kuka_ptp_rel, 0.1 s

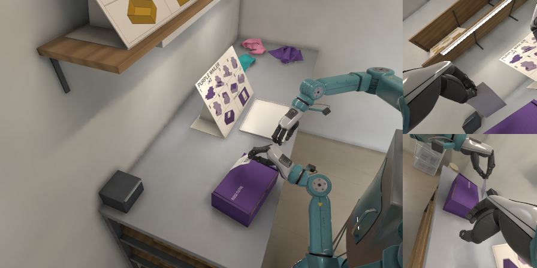R joints 65 66 -62 118 89 -54 -20, 449 -205 917, 2 6 -100, 44 89 7, 30, tips 15 24 124, 21 69 125, 4 69 125. L joints 25 8 -57 120 -57 -63 57, 503 -6 985, 84 -8 -54, -54 5 -84, 0, tips 15 -41 123, 21 -50 125, 3 -51 125. Torso joints 272. Base. Camera 339 606 1667, 38 -62 -68, -86 -50 -2

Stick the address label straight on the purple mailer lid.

R: PTP_REL {A1 0.27, A2 -0.88, A3 -0.08, A4 -0.62, A5 -0.15, A6 -0.36, A7 -0.03}
R: GRIP(30.2)
L: PTP_REL {A1 -0.78, A2 0.05, A3 -0.10, A4 -0.38, A5 -0.98, A6 0.23, A7 1.20}
L: GRIP(0.3)
